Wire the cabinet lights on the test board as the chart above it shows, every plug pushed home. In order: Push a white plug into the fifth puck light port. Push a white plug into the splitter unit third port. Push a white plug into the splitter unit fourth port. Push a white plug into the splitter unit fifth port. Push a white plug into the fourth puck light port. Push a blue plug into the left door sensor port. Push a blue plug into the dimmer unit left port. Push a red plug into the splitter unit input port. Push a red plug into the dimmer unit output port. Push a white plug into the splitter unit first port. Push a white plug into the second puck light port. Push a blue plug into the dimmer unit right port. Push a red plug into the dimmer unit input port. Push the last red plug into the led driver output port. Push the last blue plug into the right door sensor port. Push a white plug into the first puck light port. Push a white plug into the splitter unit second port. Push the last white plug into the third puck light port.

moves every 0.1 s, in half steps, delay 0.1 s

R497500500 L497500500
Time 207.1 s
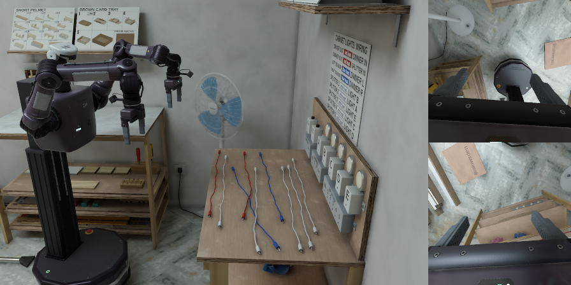C522 R419637592500600500531500595110e343572597 L450632699500600500469500405110e383569738

R496496501 L497496500
R497486503e508490504 L497486503e505490493
R498472501e507476502 L497472503e505474496
R496462501e507464502 L496462501e505464493
R496454501e508462507 L496452501e503462488
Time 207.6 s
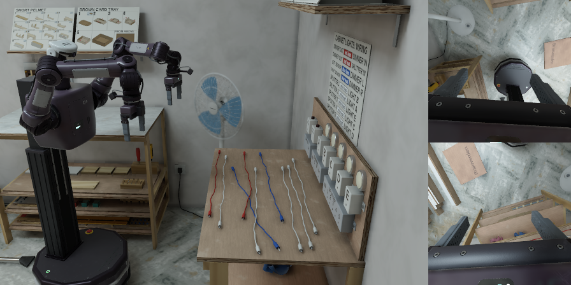C522 R419633592500600500531500595110e343569597 L450628699500600500469500405110e383566737

R497446500e510460512 L497446500e502460483
R498452501e510460510 L497454500e503460488
R498456501e509462505 L498458501e505462491
R498458501e508462504 L498458501e505462493
R497458503e507462502 L498458501e505462493
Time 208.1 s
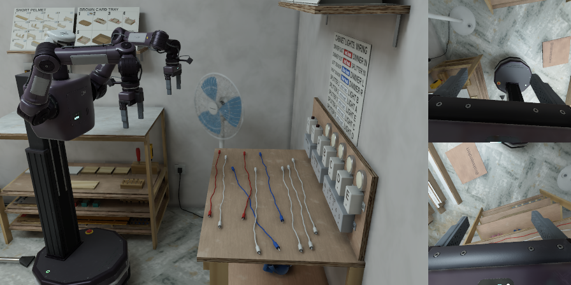C522 R419620592500600500531500595110e343557599 L450615699500600500469500405110e382554736

R496460501e507462502 L496460501e505462493
R497460500e507464502 L496460501e506464495
R497458500e508462504 L497458500e505462493
R496460501e507462502 L498458501e505462493
R497460503e507462502 L497458503e505462493
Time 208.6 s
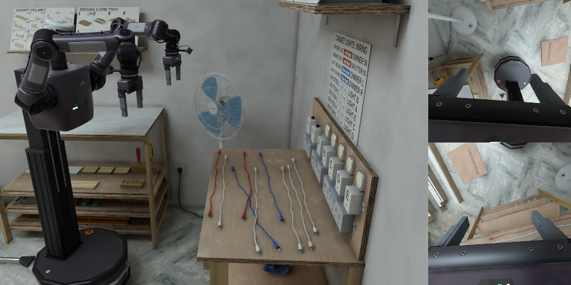C522 R419608592500600500531500595110e343546598 L450603699500600500469500405110e383543736

R498458501e508462504 L496458501e504462492
R498460501e508464501 L496462501e506462495
R496472501e508468494 L497472500e510468502
R496486501e506482495 L498486501e508482501
hold
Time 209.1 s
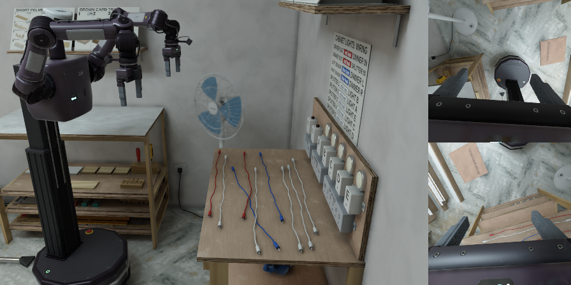C522 R419599592500600500531500595110e343534597 L450594699500600500469500405110e383531737

hold
hold
L496496501
hold
R493500498496488501460
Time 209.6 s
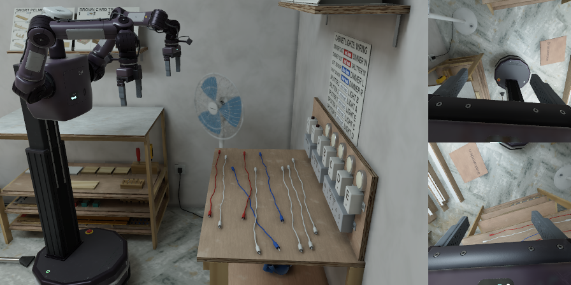C522 R419599592500600500531500595110e343534597 L450594699500600500469500405110e383531738

R487502490491468502460e501490520
R484506487488454504460e498490520
R483508488487450506500e502496512
R484508487487450506460e501498504
R486508486487452506460e497496503
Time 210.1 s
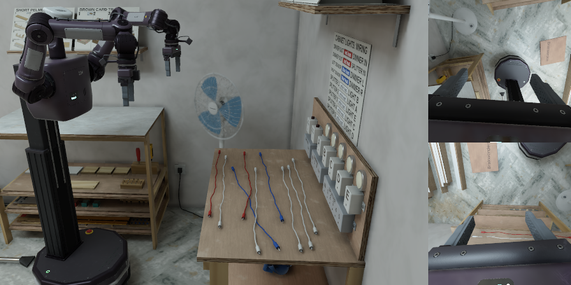C522 R416600589498599490495510599082e341532599 L450594699500600500469500405110e383531738

R486510486485452504460e494496502
R486512486485452504460e490496498
R486510486485450504500e489496496
R486510486487450506500e488496494
R487510487487452506500e487498493
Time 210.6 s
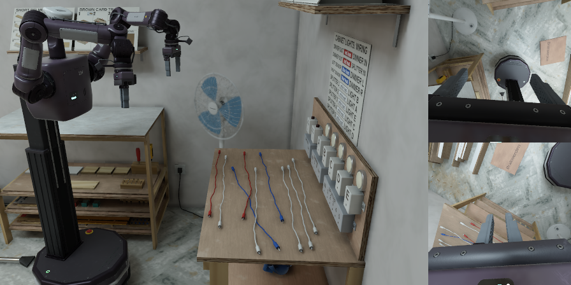C522 R413604585501597476449521583020e336530598 L450594699500600500469500405110e383531738

R489512486485452504500e485498491
R489510486485450504500e483498488
R488510489487450506500e483502483
R488510489487452506500e486510470
R488512489487452506500e487518459
